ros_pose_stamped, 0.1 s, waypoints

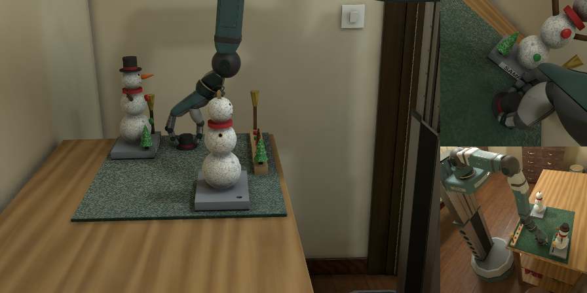R 587 -51 29, 0 0 -100, 99 -13 0, 39, tips 15 20 124, 21 73 125, 4 73 125. Base. Camera 467 1360 517, 2 -94 -34, -100 -1 -3
pose: {position: {x: 0.5871, y: -0.0505, z: 0.0288}, orientation: {x: -0.750, y: -0.661, z: 0.000, w: 0.001}}
gripper: {position: 0.0387}
thumb: {thumb_x: 0.0153, thumb_y: 0.0197, thumb_z: 0.1239}
index: {index_x: 0.0211, index_y: 0.0734, index_z: 0.1252}
middle: {middle_x: 0.0039, middle_y: 0.0733, middle_z: 0.1251}
base: {forward: 0.0000, left: 0.0000, turn_left: 0.000}

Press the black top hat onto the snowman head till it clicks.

pose: {position: {x: 0.5870, y: -0.0505, z: 0.0289}, orientation: {x: -0.752, y: -0.660, z: 0.001, w: 0.001}}
gripper: {position: 0.0298}
thumb: {thumb_x: 0.0153, thumb_y: 0.0235, thumb_z: 0.1239}
index: {index_x: 0.0211, index_y: 0.0676, index_z: 0.1252}
middle: {middle_x: 0.0039, middle_y: 0.0664, middle_z: 0.1251}
